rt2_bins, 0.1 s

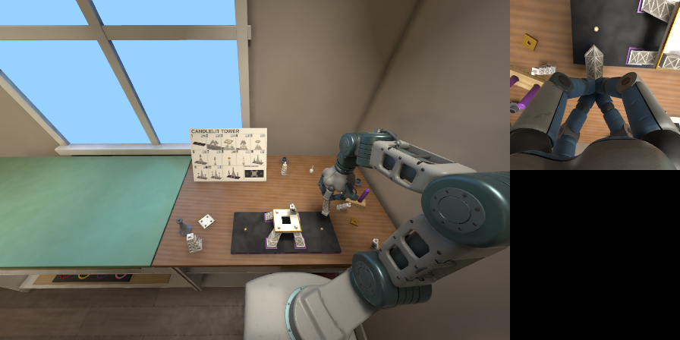R 429 -132 198, 4 -1 -100, 66 75 2, 0, tips 0 -9 156, 10 0 157, 0 10 158, -9 0 157. Base. Head 0 45. Camera 21 163 754, 71 0 -71, 0 -100 0

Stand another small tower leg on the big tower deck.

0 117 142 134 128 129 111 255 128 128 128 128 128 128 128 128 128 128 128 128 128 128 128 128 128
